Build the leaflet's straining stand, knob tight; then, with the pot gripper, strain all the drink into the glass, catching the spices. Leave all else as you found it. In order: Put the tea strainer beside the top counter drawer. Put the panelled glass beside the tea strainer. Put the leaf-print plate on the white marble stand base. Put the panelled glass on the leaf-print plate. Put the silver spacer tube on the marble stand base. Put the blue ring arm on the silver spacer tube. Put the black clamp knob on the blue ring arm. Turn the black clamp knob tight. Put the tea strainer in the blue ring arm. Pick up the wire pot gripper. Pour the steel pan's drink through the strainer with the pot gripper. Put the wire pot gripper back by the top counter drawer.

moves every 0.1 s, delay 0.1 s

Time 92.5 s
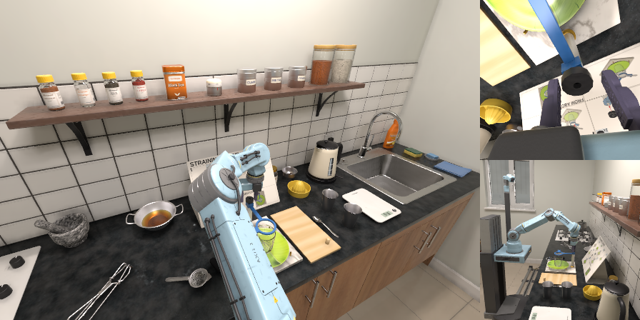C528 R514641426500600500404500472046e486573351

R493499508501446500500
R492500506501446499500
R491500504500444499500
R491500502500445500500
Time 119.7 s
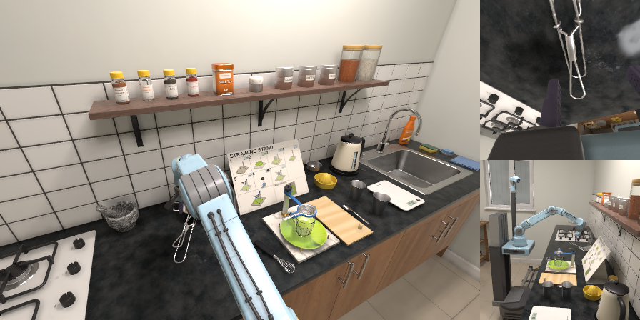C528 R443646414478597495597521488072e483568345

R505492495505501534500e553479506
R507491494505501535500e559488511
R508490495505502535500
R508490495505502534500
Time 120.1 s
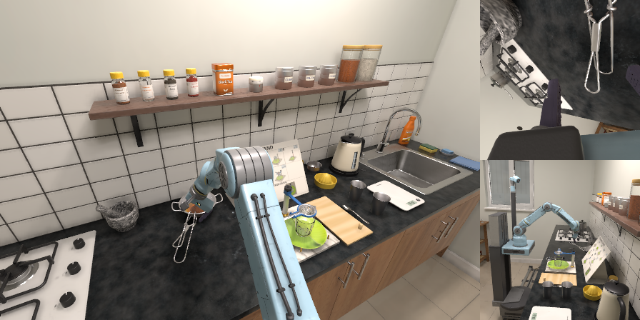C528 R445641412434575502575566490072e505558347

R509490495506502534500
R510491496506502534500
R510500496505502533500
R510513496505502531500
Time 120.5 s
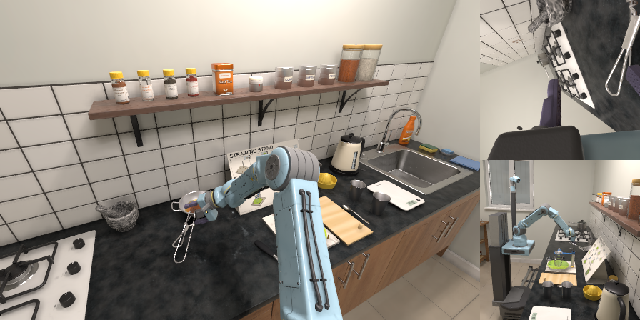C528 R449637409406534509534594496072e530564355

R507532498503502521500
R504547499501502510500
R500544499
R500531500
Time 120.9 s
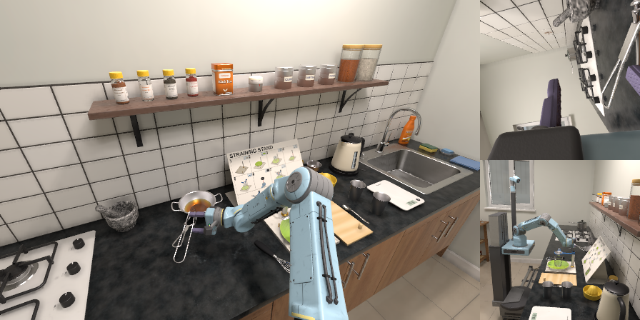C528 R451648408401504513504600500072e544586366

R500515500
hold
R500501500
hold
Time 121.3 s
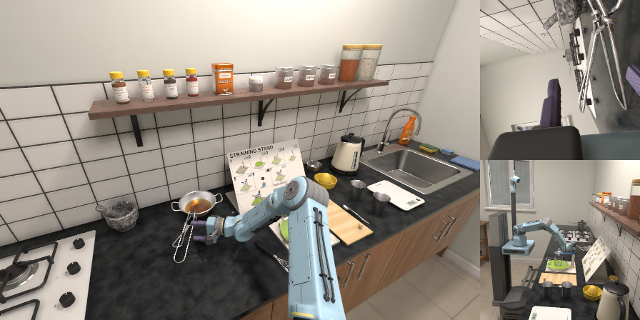C528 R451657408401503513503600500072e544593369

hold
hold
R495503498500499500500
R489506497500498500500
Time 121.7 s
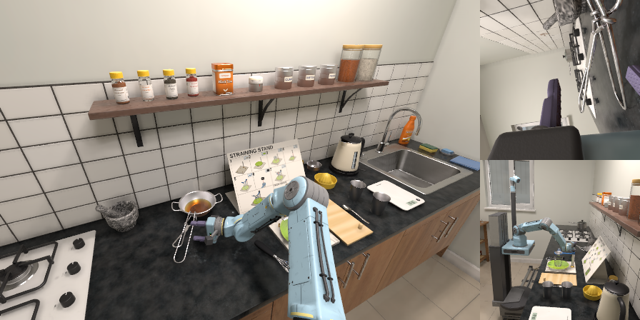C528 R451657408401503513503600500072e544593369

R484506498
R482503500
R482501501
R482501501
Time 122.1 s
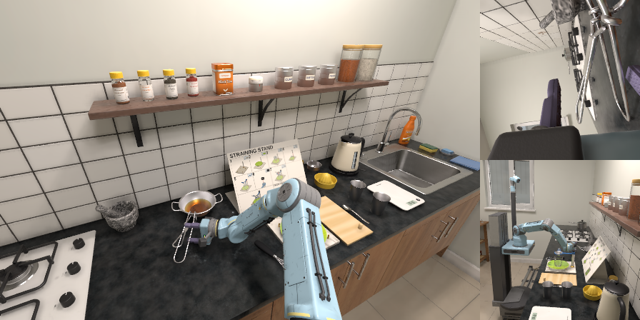C528 R444659408401503511503600500072e539596371

R483501502
R485501502
R491500501
hold
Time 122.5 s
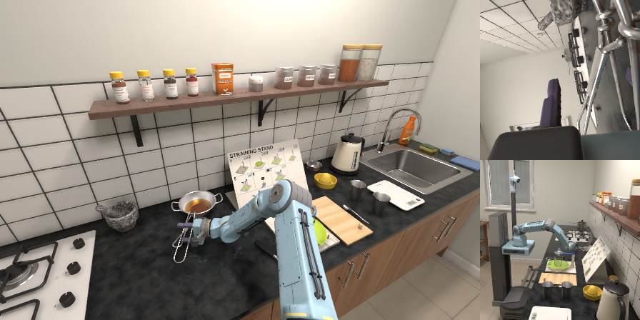C528 R438659408401503511503600500072e534598371

hold
hold
R500500500500500500460
R500500500500500500460
R500500500500500500460
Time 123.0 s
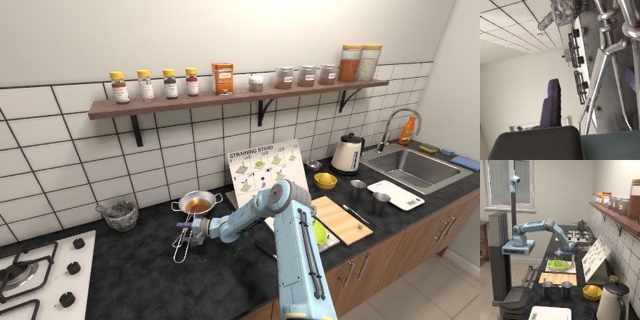C528 R437659408401503511503600500071e533598372

R500500500500500500460
R500500500500500500460
R500500500500500500465
hold
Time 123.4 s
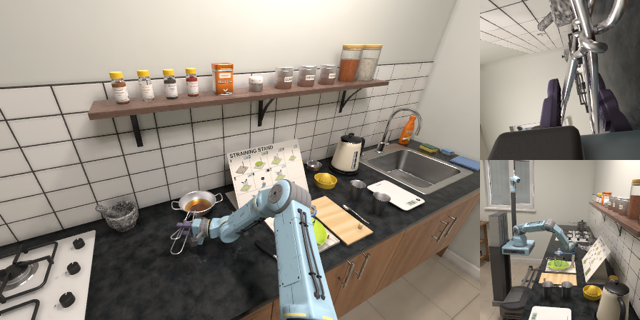C528 R437659408401503511503600500032e533598371

hold
hold
hold
hold
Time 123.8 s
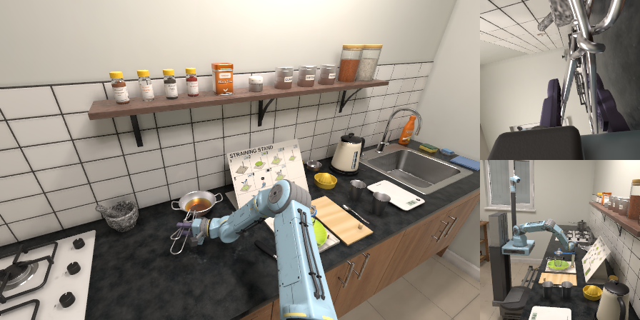C528 R437659408401503511503600500031e533598371

hold
hold
hold
R499499499501500500500
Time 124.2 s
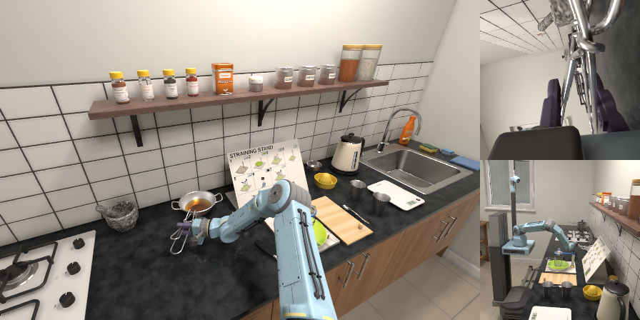C528 R437659408401503511503600500031e533598371

R499498499503500499500
R500498499504499499500
R501497500505499500500
R500497501506500500500
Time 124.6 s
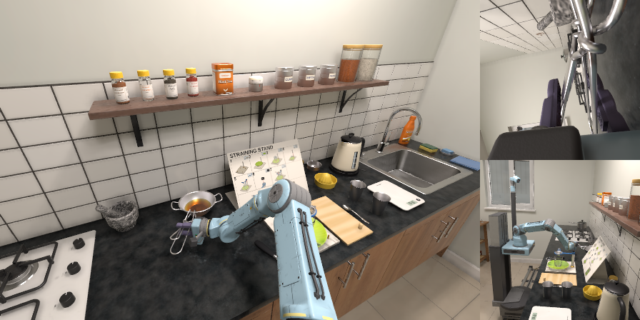C528 R437659408401504511504600501031e533597371

R500497501507500499500
R500497500507500499500
R500497500507500499500
R500497500507500499500
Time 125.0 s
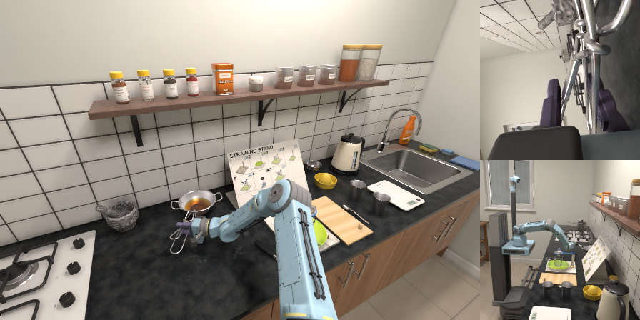C528 R437658408401504511504600506031e534597371

R500496500507500499500
R501491500506500500500
R501484500505500500500
R502477497
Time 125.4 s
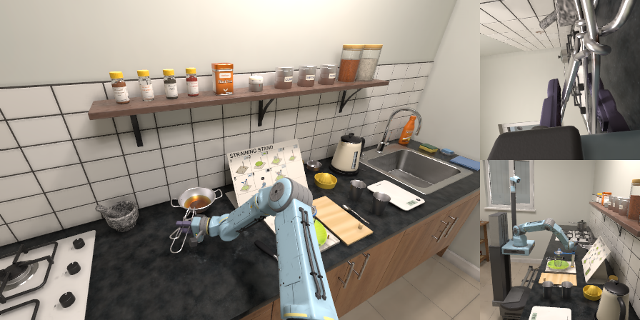C528 R437656408401503511505599510031e534596371

R504471493505499499500
R510470485
R517471477505498500500
R521474472
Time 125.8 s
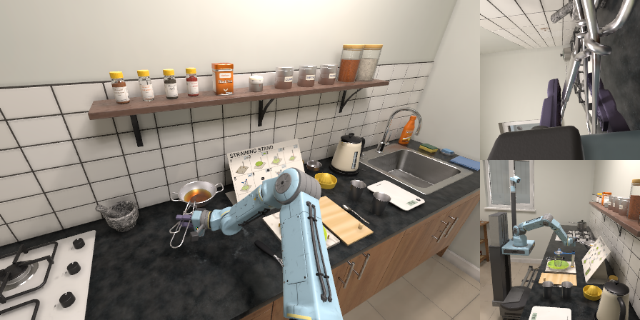C528 R440645403401504511505599511031e537585367

R522475471504497500500
R523476469504497500500
R526478469504497500500
R529481470504497500500
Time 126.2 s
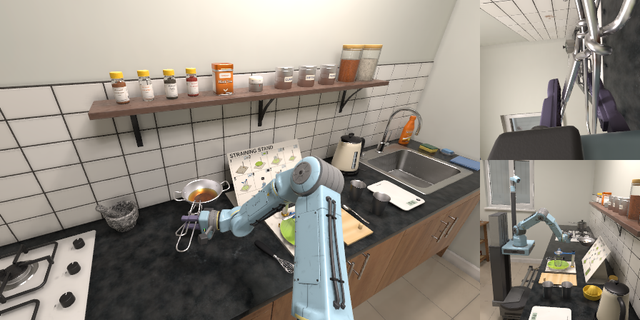C528 R450635391400504508505599513031e545573359

R531484471504497500500
R533487472504497500500
R535490474
R537492475503498500500e529489479
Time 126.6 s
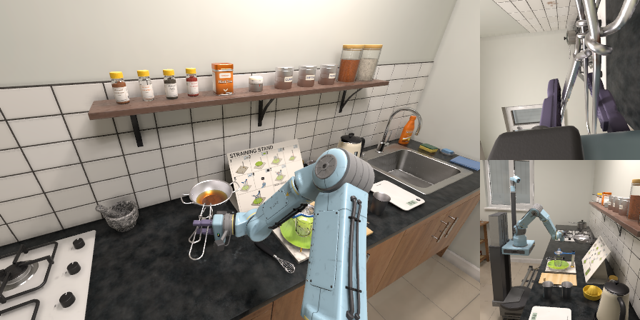C528 R464629378400504505505599513031e554563349

R537494476503497501500e529492480
R537495477504497500500e526492478
R538495476504498500500
R539494475504498500500
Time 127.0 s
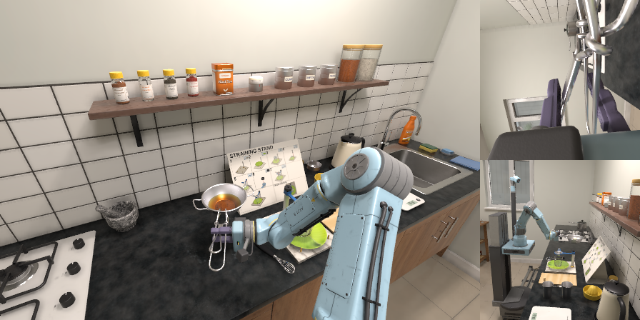C528 R479626368400504502504599513031e566558340

R538495475
R537495475503498500500
R538494475503497501500
R538494476504497501500
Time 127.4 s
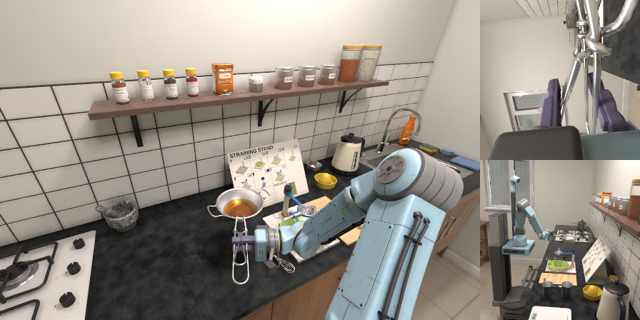C528 R496624357400504500504599513031e575553328

R538495476
R538495476504498500500
R538495476503498500500
R538495476503498501500
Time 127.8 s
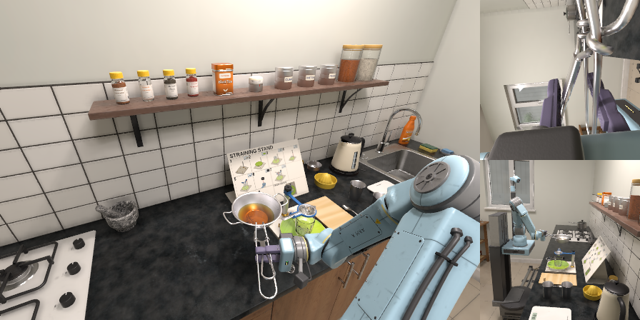C528 R512622347400504496503599514031e582550315

R538495476504498501500
R538495476504498500500
R536495478503498500500
R531496480503498501500
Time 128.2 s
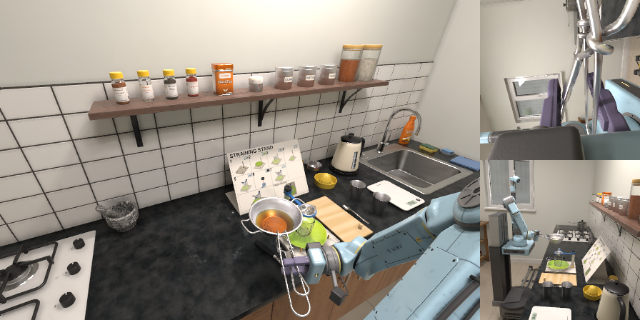C528 R528620336400504494503599514031e588548302

R526496483504498501500
R520497488
R514498492
R508499496
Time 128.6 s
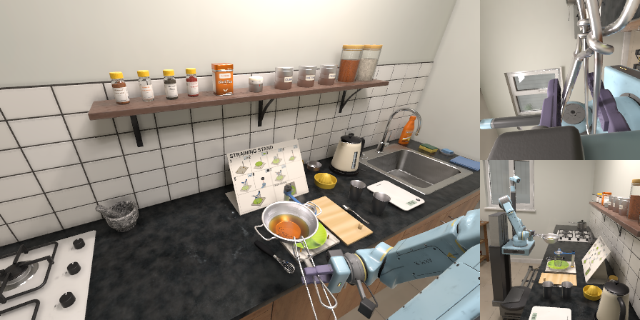C528 R538619330400504492503599514031e591547292

R503499498
hold
hold
B500498500
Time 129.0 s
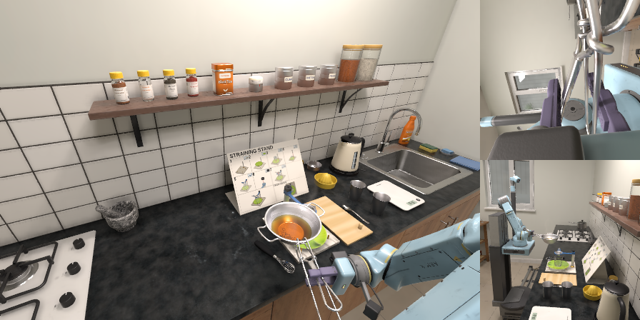C528 R539619329400503492502599514031e591547291

R500499500504500501500 B500491500
R500499500505500501500 B500477500
B500462500
B500451500
